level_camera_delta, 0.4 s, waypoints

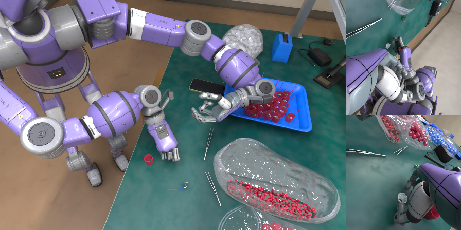R -11 700 371, 0 100 0, 48 0 -88, 21, tips 17 22 107, 16 72 108, 6 44 74, -10 40 66. L 85 532 447, -89 -45 -2, 40 -80 46, 37, tips 15 -21 124, 24 -73 125, 6 -73 125, -10 -40 66. Camera 1453, 1 80 61, 100 -1 0

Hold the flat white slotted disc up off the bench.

R500510500500500500501t500500500i500500500m500499500r500500500 L500500500500500500501t500500500i501499500m500500500r500500499
